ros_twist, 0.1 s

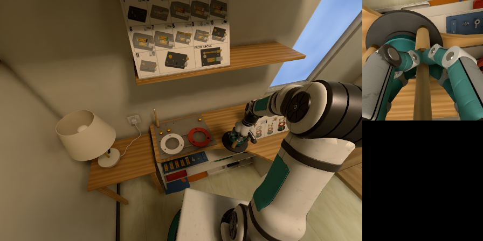R 529 -53 136, 0 0 -100, 57 82 0, 7, tips 0 -12 145, 11 -4 146, 7 9 146, -6 10 146, -11 -3 146. Camera 19 202 817, 64 13 -75, 20 -98 0

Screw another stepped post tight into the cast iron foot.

twist: {linear: {x: 0.009, y: 0.002, z: -0.001}, angular: {x: -0.01, y: -0.01, z: -1.99}}
gripper: {position: 0.032}
thumb: {thumb_x: 0.000, thumb_y: 0.000, thumb_z: 0.000}
index: {index_x: 0.000, index_y: 0.000, index_z: 0.000}
middle: {middle_x: 0.000, middle_y: 0.000, middle_z: 0.000}
ring: {ring_x: 0.000, ring_y: 0.000, ring_z: 0.000}
little: {little_x: 0.000, little_y: 0.000, little_z: 0.000}
